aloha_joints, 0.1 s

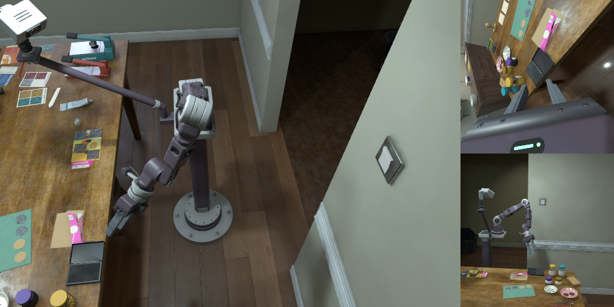R joints -4 53 -28 121 34 -21 -96, 488 -275 907, 32 -60 -73, -69 38 -61, 46. Camera 1021 13 1928, -61 8 -79, 11 99 2
[-0.077, 0.929, -0.487, 2.104, 0.590, -0.364, -1.682, 0.42]

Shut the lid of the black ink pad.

[-0.194, 1.247, -0.673, 1.885, 0.909, -0.212, -1.566, 0.42]
